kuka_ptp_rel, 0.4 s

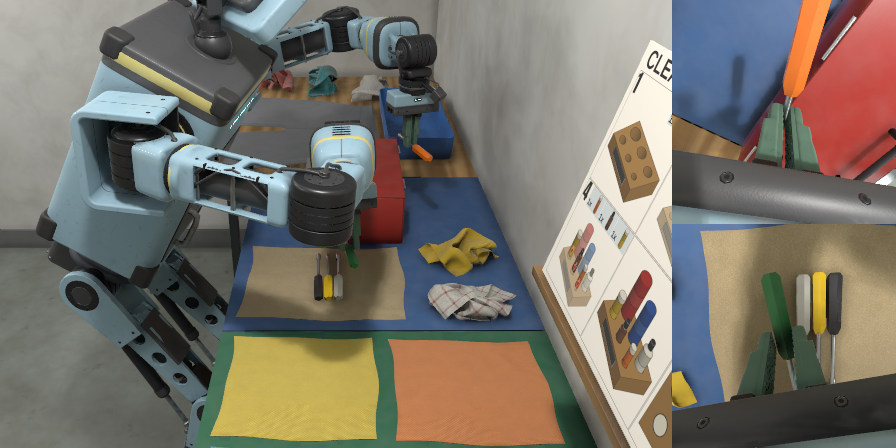R joints 116 23 -93 120 -98 100 -11, 394 -89 98, 8 -20 -98, -95 -32 -1, 18. L joints 131 49 -95 106 -81 92 -5, 495 241 188, -1 -1 -100, -88 -47 1, 5. Torso joints 384. Base. Camera 529 -1213 769, -12 87 -48, 99 14 0

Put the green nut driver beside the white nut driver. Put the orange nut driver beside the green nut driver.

R: PTP_REL {A1 -1.78, A2 0.41, A3 -1.93, A4 5.31, A5 -0.79, A6 -0.86, A7 12.99}
R: GRIP(0.0)
L: PTP_REL {A1 1.21, A2 -0.99, A3 -0.75, A4 4.25, A5 0.69, A6 -0.76, A7 -7.71}
L: GRIP(0.0)
